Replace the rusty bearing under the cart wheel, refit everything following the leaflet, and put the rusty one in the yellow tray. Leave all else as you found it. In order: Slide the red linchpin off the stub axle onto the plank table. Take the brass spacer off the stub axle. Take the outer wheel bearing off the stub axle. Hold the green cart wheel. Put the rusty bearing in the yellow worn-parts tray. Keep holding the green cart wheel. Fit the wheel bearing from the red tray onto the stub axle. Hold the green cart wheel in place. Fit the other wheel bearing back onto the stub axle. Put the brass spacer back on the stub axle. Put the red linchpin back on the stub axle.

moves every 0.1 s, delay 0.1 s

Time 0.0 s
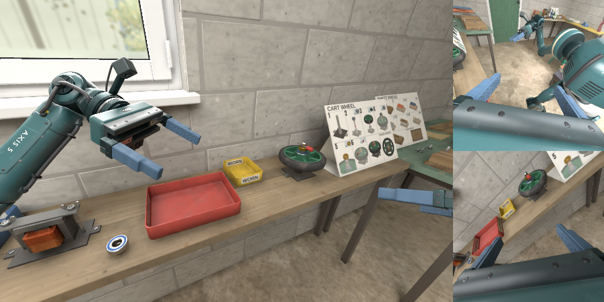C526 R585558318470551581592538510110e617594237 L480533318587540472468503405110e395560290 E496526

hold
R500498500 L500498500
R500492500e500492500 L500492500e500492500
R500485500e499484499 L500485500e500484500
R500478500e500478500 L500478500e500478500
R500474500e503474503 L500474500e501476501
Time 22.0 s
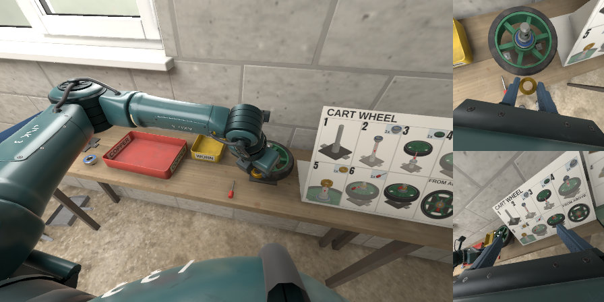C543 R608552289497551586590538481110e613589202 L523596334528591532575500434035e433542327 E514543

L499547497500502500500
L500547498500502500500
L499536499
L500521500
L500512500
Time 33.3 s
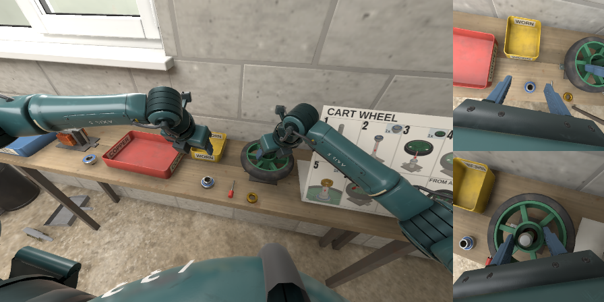C543 R536605360488591541596500529058e590575283 L479589351515588545595500468067e397540312 E514543

R499485500
R500473501
R501463500
R501456499
R500455500
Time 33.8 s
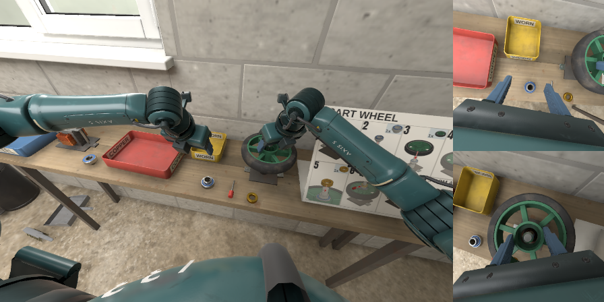C543 R536594360488591540596500529058e590571285 L479589351515588545595500468067e397540311 E514543

R500461500
R500470500
R500483499
hold
hold
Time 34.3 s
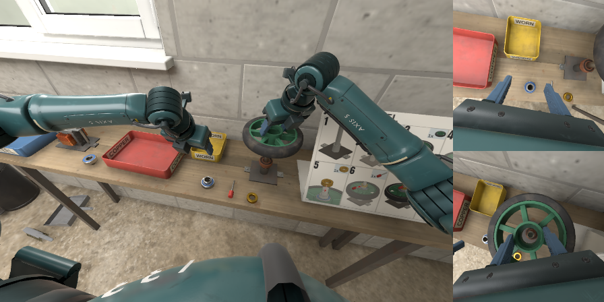C543 R536579360488591540596500529058e590562289 L479589351515588545595500468067e397540311 E514543

hold
R498497490
R496497480
R493497467e506511492
R492497458e509512490 L501500500
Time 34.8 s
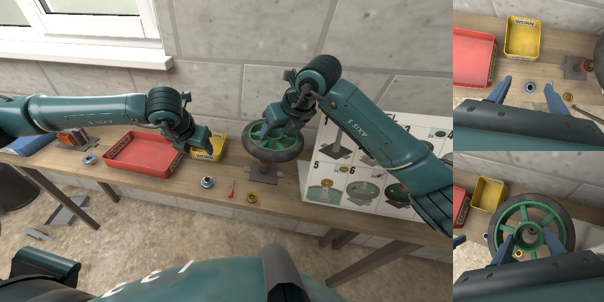C543 R535579354488591541596500529058e591564288 L479589351515588545595500468067e397540311 E514543

R494498453e518501489 L511499501500502500500
R498499454e524491489 L525498502501505500500
R507499457e527489486 L540497505501508500500
R516498463e528493482 L550497506501510499500
R529498470 L555497506501510499500
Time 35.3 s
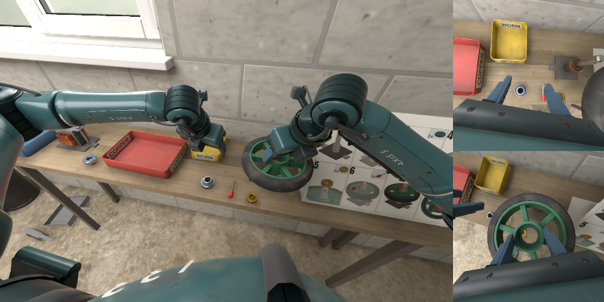C543 R535579331488591541596500529058e601564282 L492588353519588544592500460067e405540317 E514543

R538498476 L555497505501510499500
R546499481 L555496505502510500500e545498516
R551499485 L554496506502511500500e546497513
R551498487 L554498506501511499500e543498509
R545498488 L550502505501510499500
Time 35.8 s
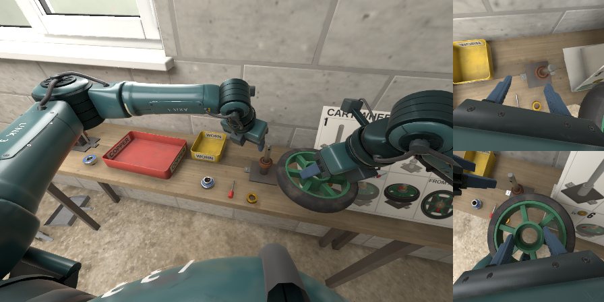C543 R557580320487591541596501529058e618563263 L521587356527587540582500443067e429539326 E514543

R534498491500500499500 L535512505501506499500
R523497494 L518524504501503499500
R511497497 L507535504
R503498499 L503539503
L502535503
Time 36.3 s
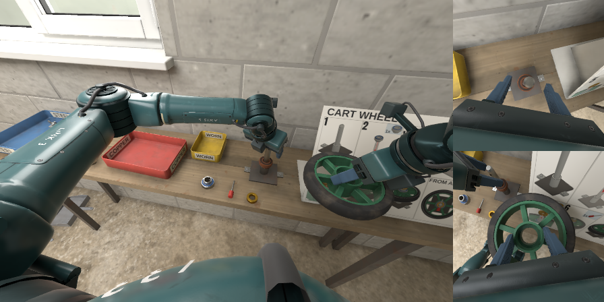C543 R570579316488591540596500529058e627560247 L535598358531587539578500437067e443544328 E514543

L501530502
L500522501
L500515500
L499508500
L500503499
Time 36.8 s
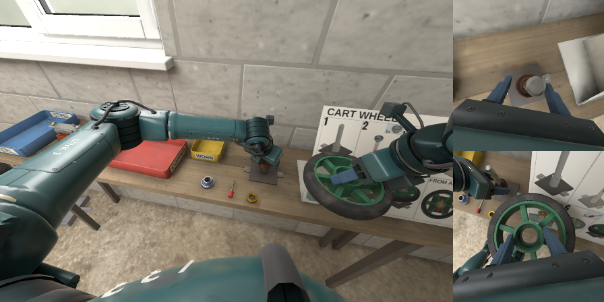C543 R570580316488591540596500529058e627560247 L535611359531587539578500437067e444552327 E514543

hold
hold
L499499500500500500460
L499499500500500500460
L500499500500500500460
L500500500500500500460
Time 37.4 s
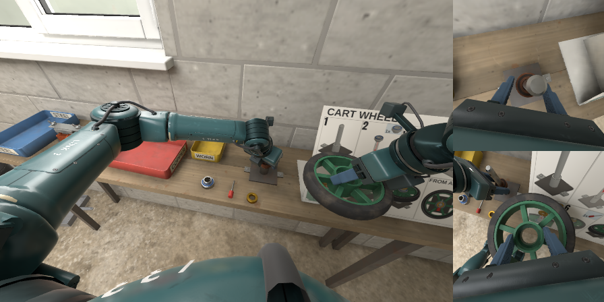C543 R570580316488591540596500529058e627560247 L535612359531587539578500437053e444552327 E514543

L501500499500500500460
L500500499500500500490
L500499499500500500490
L500496499500501500490
L500490500
L501477500e499485502
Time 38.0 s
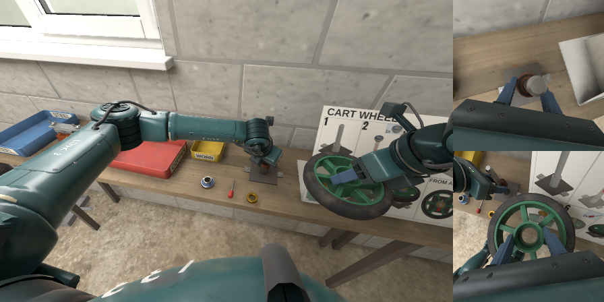C543 R570580316488591540596500529058e627560247 L535611359531587539578500437046e444552327 E514543

L500467500
L500463500
L500465500
L501468500
L501468500
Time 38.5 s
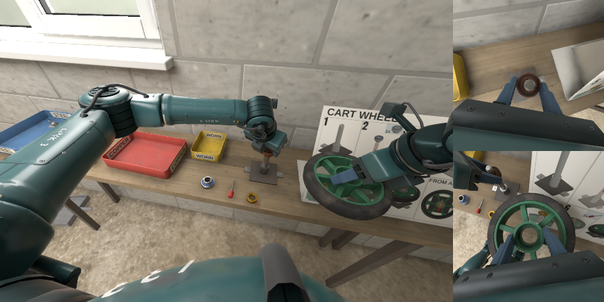C543 R570580316488591540596500529058e627560247 L535596359531587538577500436046e443544328 E514543

L501470500
L501476500
L500486500
L499495500500499500500
hold
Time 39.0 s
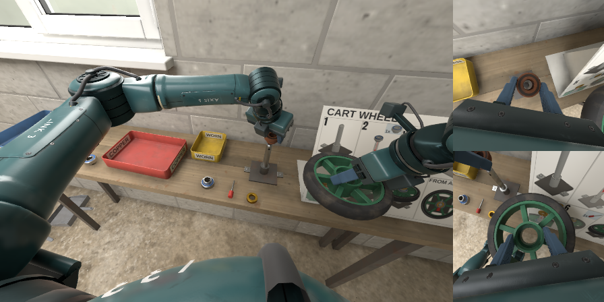C543 R570580316488591540596500529058e627560247 L536583359532587538577500436046e443538328 E514543

hold
L490499506500497500500
L478499513500493500500
L466500521500490499500
L459503525500488499500
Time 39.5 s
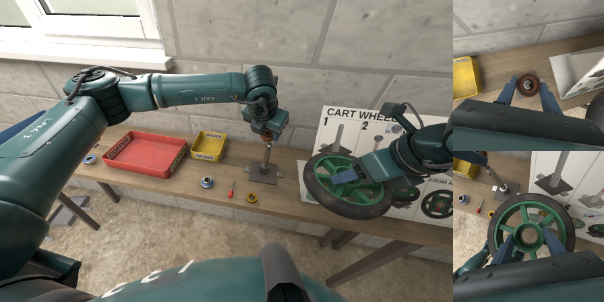C543 R570580316488591540596500529058e627560247 L531583361529587540581500441046e440538328 E514543

L456508527500486500500
L457514526501485501500e477503496
L457518526501485501500e478505495
L456521526500486500500e479507495
L456522526500486500500
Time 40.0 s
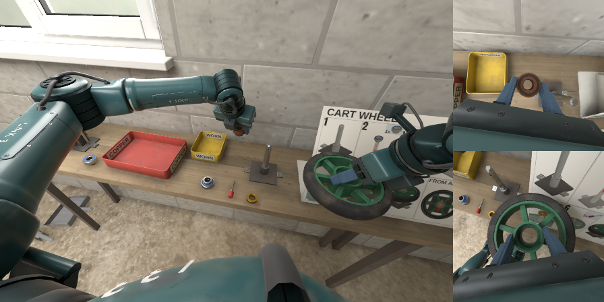C543 R570580316488591540596500529058e627560247 L509589375518587547593501463046e427540326 E514543

L456523527500486500500
L460524524500488500500
L465525520501491500500
L475522514501495500500
L483517509
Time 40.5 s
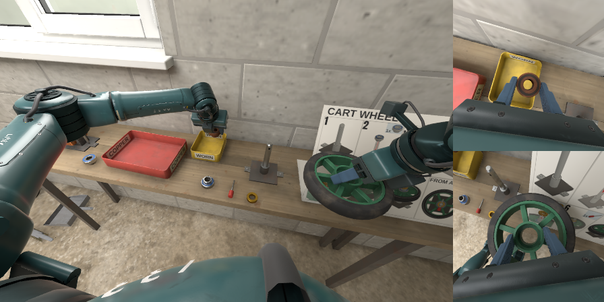C543 R570579316488591540596500529058e627560248 L487601389507587549599500485046e418545323 E514543

L492510505
hold
hold
L500499499
hold
hold
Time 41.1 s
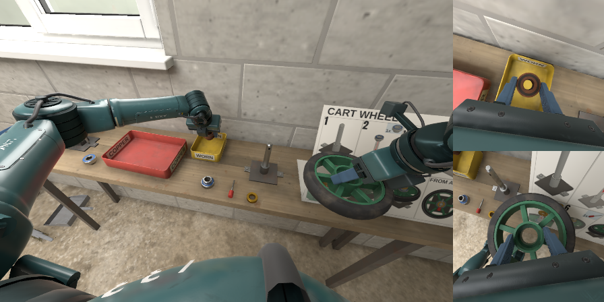C543 R570579316488591540596500529058e627560248 L483606391507587550599500486046e417547322 E514543

L500510499
L500521499
L500527499
L500523500
L500518500
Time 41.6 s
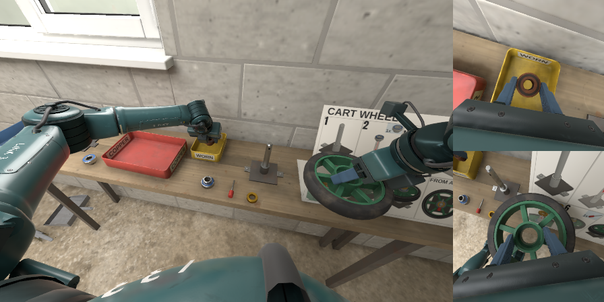C543 R570579316488591540596500529058e627560248 L483615391507587549599500486046e418551322 E514543

L500513500
L500507499
L499502499500500500514
hold
hold
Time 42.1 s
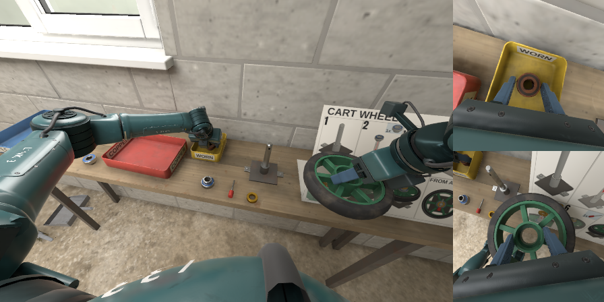C543 R570579316488591540596500529058e627560248 L483620391507587550599500486057e419554322 E514543

hold
L500498500
L500492500
L500485500
L499476500e497486501
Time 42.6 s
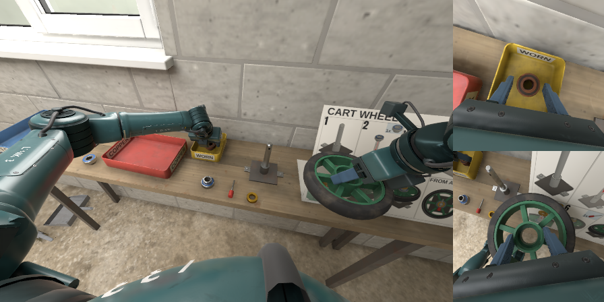C543 R570579316488591540596500529058e627560248 L483618391507587550599500486060e419553322 E514543

L499470500
L495468499500499500500
L489471497
L477477496500499500500
L468485494
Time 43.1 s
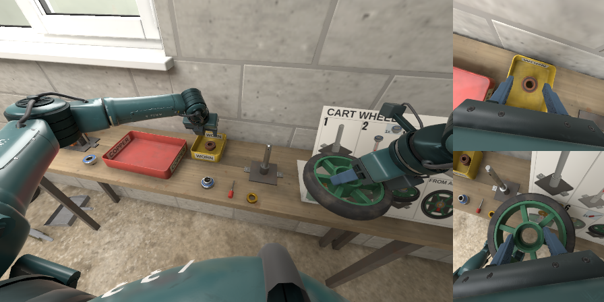C543 R570580316488591540596500529058e627560247 L479603391506587550599500487060e415547322 E514543

L466490494500499500500
L470494494
L471496494499499500500
L468497494
L464497494500499500500
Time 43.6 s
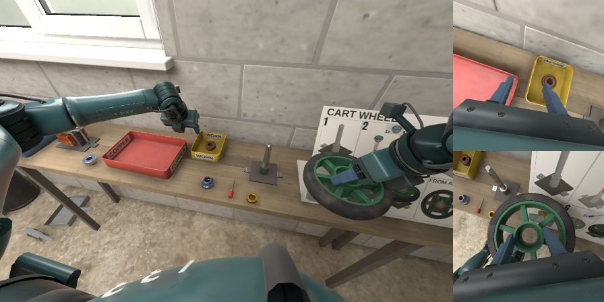C543 R570580316488591540596500529058e627560247 L462599388505587549599500488060e401544315 E514543

L461498493500499500500
L457499492500498500500
L453499491e473496473
L450499491500499499500e473495470
L447499491e474495468
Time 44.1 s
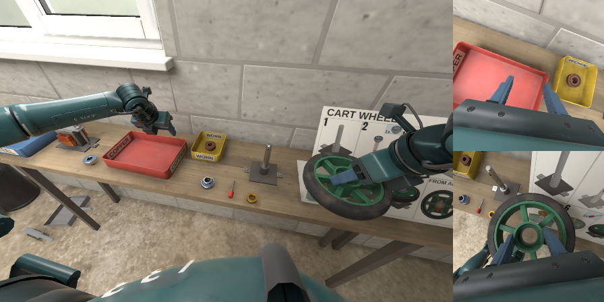C543 R570580316488591540596500529058e627560247 L439599384504587550600500491060e388544303 E514543

L446500490500499500500
L448500491500499500500
L450501491
L454502492500499500500
L457502493500498500500
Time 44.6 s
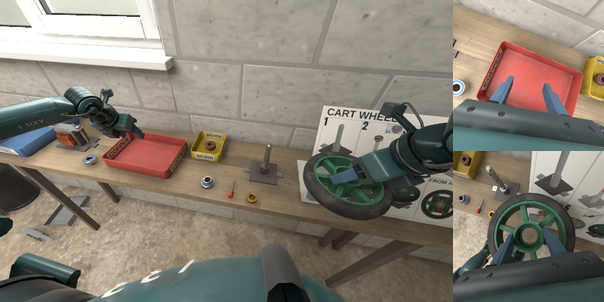C543 R570579316488591540596500529058e627560247 L412598379504587550600500492060e376542286 E514543

L461503493500498500507
L465503494
L468504494
L469505495500499500500
L468507495
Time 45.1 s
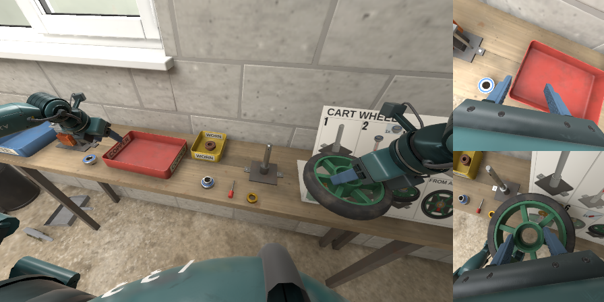C543 R570580316488591540596500529058e627560247 L392600376503587550600500494067e372541277 E514543

L465510494500499500500
L463512493
L465514493500499500500
L468516494
L476514496
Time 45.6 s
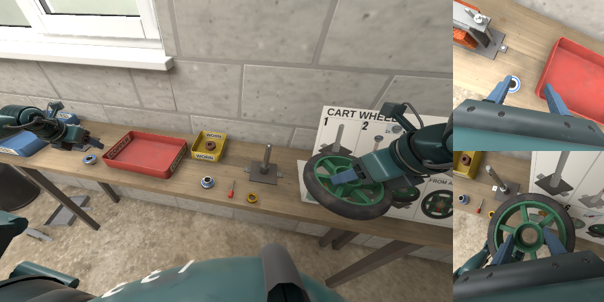C543 R570580316488591540596500529058e627560247 L374606373503587550600500495067e371541272 E514543

L483511497
L492505498
hold
hold
L500500500
L499502500
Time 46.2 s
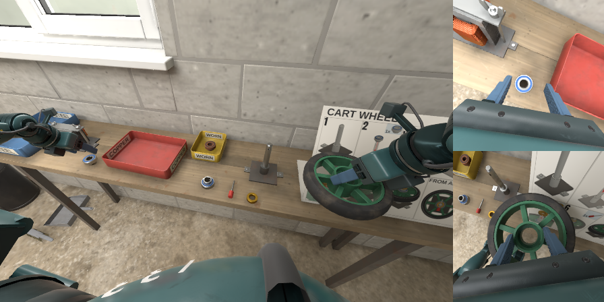C543 R570580316488591540596500529058e627560247 L368610372503587550600500495067e370541272 E514543

L498510500
L496518501500500501500
L496520501
L497519501
L498516500
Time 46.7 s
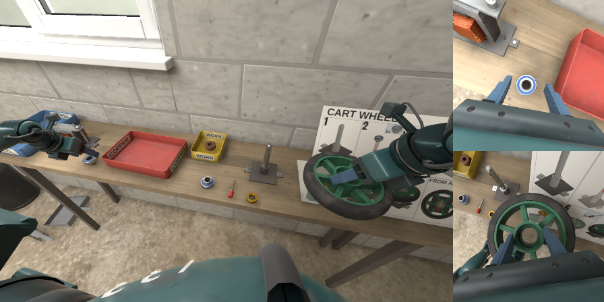C543 R570580316488591540596500529058e627560247 L367616372502587549600500495067e371542275 E514543

L499512500
L500507500
hold
hold
L499499499500500500460
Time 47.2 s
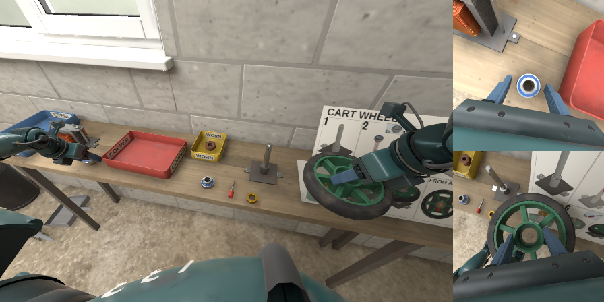C543 R570580316488591540596500529058e627560247 L367622373502587550600500495067e372543277 E514543

L499499499500500500460
L500500500501500500460
L500500500501500500460
L500500499500500500460
L500500499499500500490
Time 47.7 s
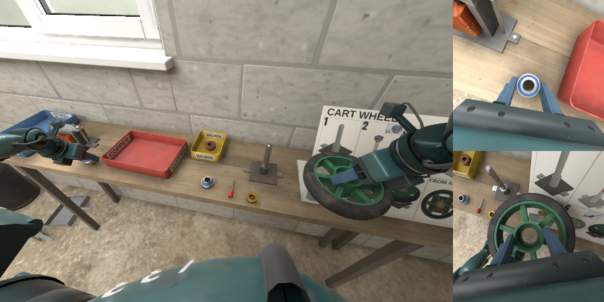C543 R570580316488591540596500529058e627560247 L367622373502586550600500495046e372543276 E514543

L500499500500500500490
L500493500500500500490
L500484500
L500472500500502500500
L501464501500503499500
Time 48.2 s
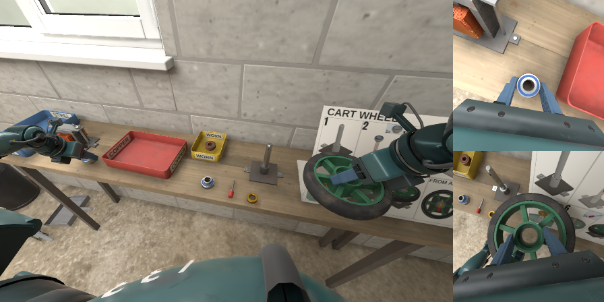C543 R570580316488591540596500529058e627560247 L367619372502587550600501495046e372542275 E514543

L503460500500504499500
L508460500500505500500
L516463499500505500500
L525470498500505500500
L534476498501505500500
